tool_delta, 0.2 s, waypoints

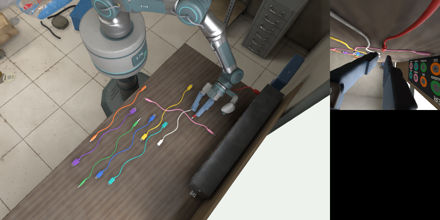R 173 1025 410, -63 47 -62, 63 -16 -76, 19. Base. Camera 1067, 1 92 38, 100 -1 0

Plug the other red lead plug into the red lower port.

R517497509500500499500 B500500500
